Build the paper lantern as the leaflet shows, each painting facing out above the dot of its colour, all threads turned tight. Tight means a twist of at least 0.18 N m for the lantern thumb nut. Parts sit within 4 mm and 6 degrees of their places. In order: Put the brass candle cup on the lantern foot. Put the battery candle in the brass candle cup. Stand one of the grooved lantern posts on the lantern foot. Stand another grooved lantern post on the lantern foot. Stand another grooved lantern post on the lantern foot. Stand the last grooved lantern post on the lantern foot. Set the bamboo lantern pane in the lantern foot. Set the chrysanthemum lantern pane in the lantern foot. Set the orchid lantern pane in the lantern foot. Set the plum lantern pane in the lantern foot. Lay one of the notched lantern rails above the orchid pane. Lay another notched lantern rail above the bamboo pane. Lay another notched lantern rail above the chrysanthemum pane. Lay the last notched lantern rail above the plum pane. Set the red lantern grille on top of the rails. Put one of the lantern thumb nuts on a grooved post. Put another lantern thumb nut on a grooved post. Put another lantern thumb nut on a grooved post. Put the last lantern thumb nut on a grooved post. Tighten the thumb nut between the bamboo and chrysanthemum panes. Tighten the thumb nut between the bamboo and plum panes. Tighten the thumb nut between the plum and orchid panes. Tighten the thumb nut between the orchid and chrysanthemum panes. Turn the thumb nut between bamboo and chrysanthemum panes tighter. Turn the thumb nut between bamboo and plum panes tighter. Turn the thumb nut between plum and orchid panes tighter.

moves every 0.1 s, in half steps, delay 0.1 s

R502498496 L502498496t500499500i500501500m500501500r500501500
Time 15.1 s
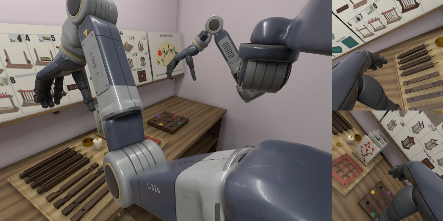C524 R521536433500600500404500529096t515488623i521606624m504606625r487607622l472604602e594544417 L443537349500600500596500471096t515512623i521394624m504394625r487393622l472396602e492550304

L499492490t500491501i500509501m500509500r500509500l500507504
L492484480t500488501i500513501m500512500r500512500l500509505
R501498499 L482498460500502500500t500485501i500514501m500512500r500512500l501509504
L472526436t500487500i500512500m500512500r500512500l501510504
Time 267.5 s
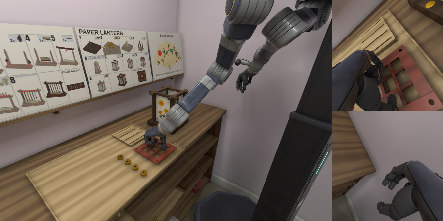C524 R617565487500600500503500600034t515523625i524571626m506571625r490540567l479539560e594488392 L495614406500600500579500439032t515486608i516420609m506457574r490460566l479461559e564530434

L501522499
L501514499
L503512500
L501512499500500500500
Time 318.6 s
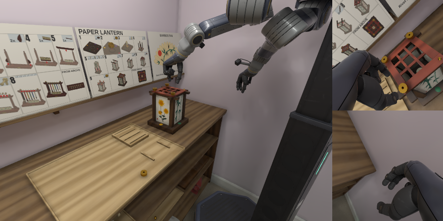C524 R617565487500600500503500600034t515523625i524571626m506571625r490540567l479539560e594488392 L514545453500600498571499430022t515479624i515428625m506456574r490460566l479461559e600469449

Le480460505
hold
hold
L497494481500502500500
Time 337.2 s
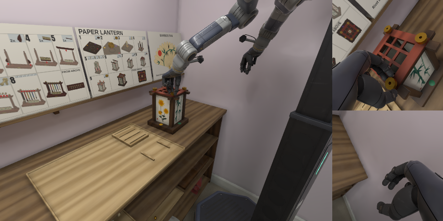C524 R618538487500600500503500600034t515523625i524571626m506571625r490540567l479539560e594461392 L514561453500600500548500412025t515473624i524433625m506433625r490460566l479461560e584471452

Lt500496500i500504500m500504500
Lt500501500i500504500m500502500
Lt500499500i499500500m500501500
Lt501491498i499502499m500503499r500500499l500500499
Lt502482495i499505498m500506497r500500497l500500497
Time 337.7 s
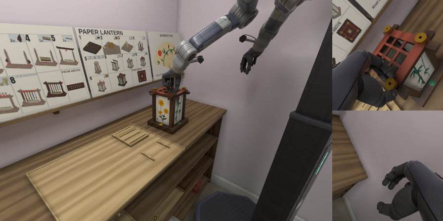C524 R618538487500600500503500600034t515523625i524571626m506571625r490540567l479539560e594461392 L514561453500600500548500412021t515472625i524437625m506436625r490460566l479461560e584471452

L501500499500504500500t502479493i499509497m500509496
L501500499500516500500t501481493r500500497l501500497
L501500499500536500500t501482494i499510497m500510496r500500497l501499497e482532492
L500500500501568501500r500500497
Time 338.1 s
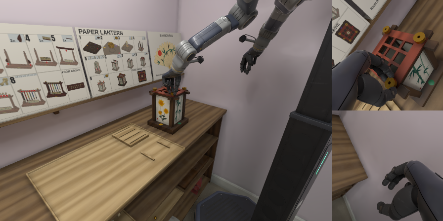C524 R618538487500600500503500600034t515523625i524571626m506571625r490540567l479539560e594461392 L514561453500600499543499410017t516468624i523437625m506436625r490460563l479461557e584473451

L500498500501594501500r500500497l500500498e452580471
L501500499500606500500r500500497l500500498
L501500499500610497500e437572463
L503498497500610497500i498509498r500499498l500499498
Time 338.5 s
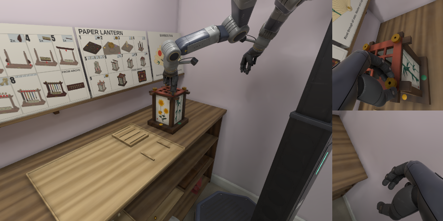C524 R617538487500600500503500600034t515523625i524571626m506571625r490540567l479539560e594461392 L513561453499600500481500402017t516469624i524437625m507436625r490460559l479460554e575488445

L502500496499600499500e445542469
L504500496500562500500
L503500497501522499500t500482494i499509497r499499499l500499499
hold
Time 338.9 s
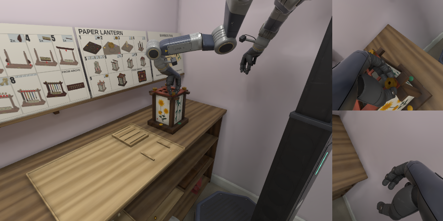C524 R617538487500600500503500600034t515523625i524571626m506571625r490540567l479539560e594461392 L514561453500600500423500436017t516469624i523437625m507436625r491459557l479459552e564497439

hold
Lr500499499
Lt500486496i499506498m499507498
L503498500499498501500t500495499i500502499m500503499
L503498500499496501500t500501500i500499500m500499500r500501501
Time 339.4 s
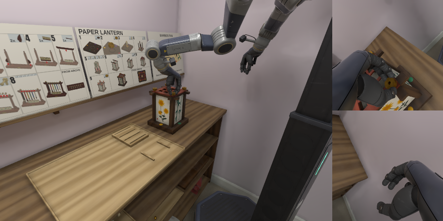C524 R617538487500600500503500600034t515523625i524571626m506571625r490540567l479539560e594461392 L514561453500600500422500437017t516469624i524437625m506436625r490458556l478458551e564498439

L501500499500488500500t500502500i500498500m500498500
L501500499501474501500t500503500i500497500m500497500
L503498500501448501500t500504500i500496500m500496500e526482517
L503498500500424500500t500505500i500494500m500494500r500500502l500502504
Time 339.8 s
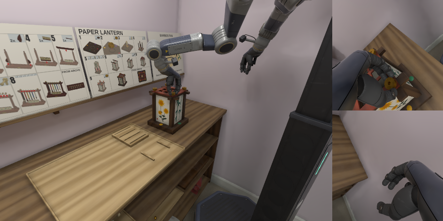C524 R617538487500600500503500600034t515523625i524571626m506571625r490540567l479539560e594461392 L513561453500600500430500429022t515472624i524435625m506434625r490459557l478458551e565497439

L503498500500414500500t500504500m500496500r500501506l500501503e545456529
L501498499500414500500t500503500l500501506
L501498499501414501500r500500503l501501504e548438532
R501500499 L501498499500414503500r500500502l501501504
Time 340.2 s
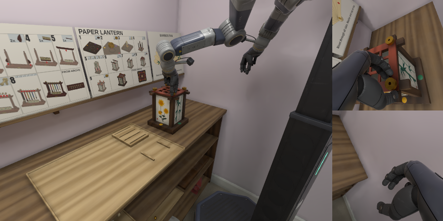C524 R617538487500600500503500600034t515523625i524571626m506571625r490540567l479539560e594461392 L513561453500600500492500400033t515477624i524429625m506429625r490460562l478460556e577485447

L503498500499414501500r500500502e545420529
L504500499500420500500r500500502
L503498497500450500500r500500502l500500501
L501498499499482501500
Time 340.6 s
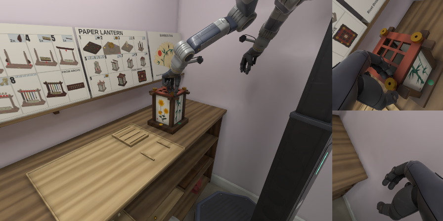C524 R617538487500600500503500600034t515523625i524571626m506571625r490540567l479539560e594460392 L514561453500600500546500411033t515477624i524429625m506429625r490460565l479461559e584473451

hold
hold
hold
hold
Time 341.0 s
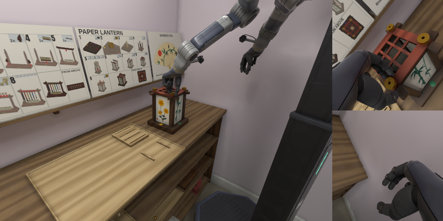C524 R617538487500600500503500600034t515523625i524571626m506571625r490540567l479539560e594460392 L514561453500600500553500415034t515477624i524429625m506429625r490460566l479461560e585470452

Lt500495500i500504500m500505500
hold
Lt500495500i500504500m500505500
Lt500496500i500504500m500505500
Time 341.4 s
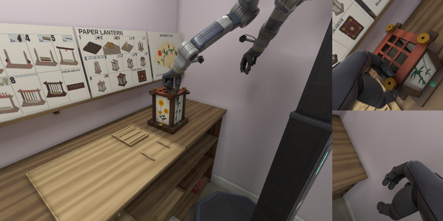C524 R617538487500600500503500600034t515523625i524571626m506571625r490540567l479539560e594460392 L514561453500600500553500415025t515473624i524433625m506433625r490460566l479461560e585470452

Lt500496500i500504500m500505500
Lt499496500i500505500m500505500
Lt499501500i499505500m500500499
Lt500498499i499500500m500502499
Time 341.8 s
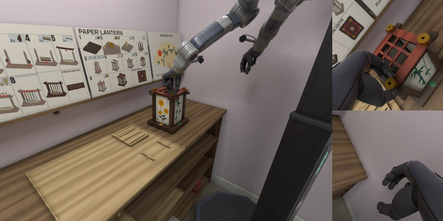C524 R617538487500600500503500600034t515523625i524571626m506571625r490540567l479539560e594460392 L514561453500600500553500415020t515472625i524437625m507436626r490460566l479461560e585470452

Lt501489497i499502499m500505498r500500499l500500499
Lt501483495i499505498m499508498r500500497l501500497
L501498499500510500500i499506498
L501498499500524500500r500500497l501499497e486520497
L500498497500550500500t500486496m500508497r500500497l501500497
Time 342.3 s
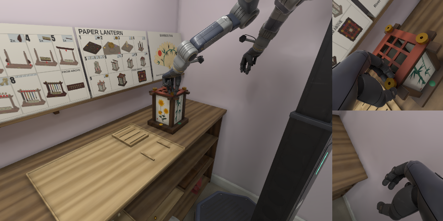C524 R617538487500600500503500600034t515523625i524571626m506571625r490540567l479539560e594460392 L514561453500600500548500412018t516470624i523437625m506437626r490460563l479461557e585471451

L499498499500582500500l500500498e461576476
L500498500500602500500t500485496i499507498r500500497l500500498
L503498497501608499500t500483495m500509496l500500498e438582462
L503498494500610497500t500481494i499508497m500510496r500499497l500499498
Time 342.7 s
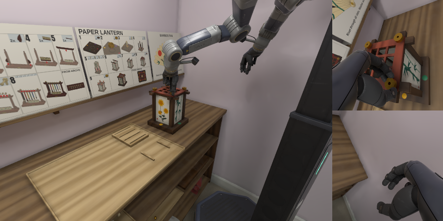C524 R617538487500600500503500600034t515523625i524571626m506571625r490540567l479539560e594460392 L513561453499600500488499401017t516470624i523438625m506437626r490460560l479460554e578485446

L503498497499610499500i499509497l500499498e436554466
L503498497500584500500
L503498497501540499500t500481494r499499499l500499499
Lt500484495i499506498m499509496l500499499
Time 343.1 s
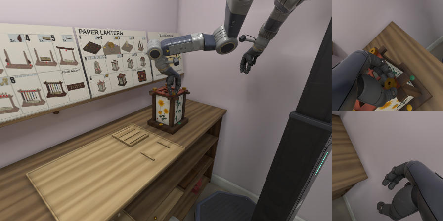C524 R617538487500600500503500600034t515523625i524571626m506571625r490540567l479539560e594460392 L513561453500600500428499431017t516470624i524438625m507437626r490459557l479459552e566497439

Lt500487496i499505499m499508497r500499499
Lr500498499
hold
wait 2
L503496500
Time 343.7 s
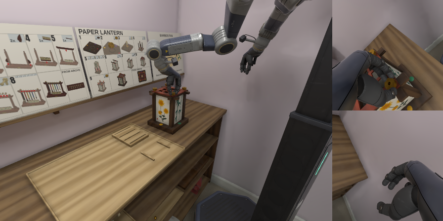C524 R617538487500600500503500600034t515523625i524571626m506571625r490540567l479539560e594460392 L514561453500600500427500432017t516470624i524438625m506437626r490457556l478458551e565498439

hold
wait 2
Lt499493498i500503499m500504498
L501498499500496500500t500501500i500501500m500501500
L501498499500488500500t500501500i500498500m500498500
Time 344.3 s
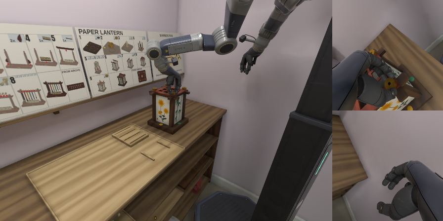C524 R617538487500600500503500600034t515523625i524571626m506571625r490540567l479539560e594460392 L514561453500600500428500431019t515471624i524438625m506437626r490457556l478458551e565498439

L501498499500474500500t500502500i500497500m500497500
L503498500500452500500t500503500i500495500m500496500e525480515
L503498500500432503500t500506500i500493500m500493500r500501502l500501501
L503498500499424501500m500495500r500503503l501503503e546460526
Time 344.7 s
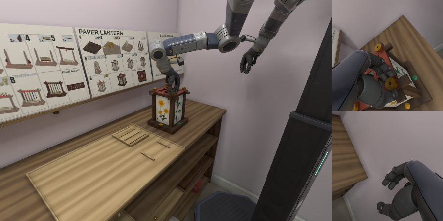C524 R617538487500600500503500600034t515523625i524571626m506571625r490540567l479539560e594460392 L513561453500600500449500414026t515474624i524434625m506433626r490457556l478458551e568496441

L501498499500422500500t500503500r500501505l501502505
L501498499501422501500r500501503l500501503e543444529
L503500497500428500500r500500502l500500502
L503500497500454500500r500500502l500499503
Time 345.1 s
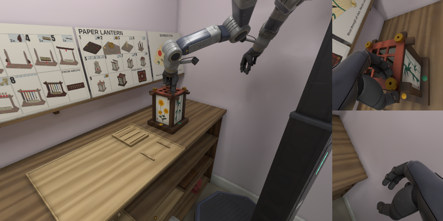C524 R617538487500600500503500600034t515523625i524571626m506571625r490540567l479539560e594460392 L514561453500600500505500400034t515478624i524429625m506429626r490459561l478461555e578486446

Lr500500502
L501498499r500500502l500500503
Lr500500502
Lt500495500i500504500m500505500r500501503l501501501
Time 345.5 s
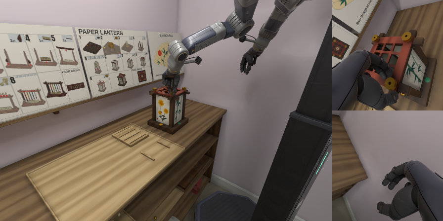C524 R617538487500600500503500600034t515523625i524571626m506571625r490540567l479539560e594460392 L514561453500600500519500402034t515478624i524429625m506429626r490459563l478461559e581481448

Li500505500m500506500
Lt500495500i500505500m500506500
Lt500495500i500505500m500506499
Lt500496500i500505500m500506499
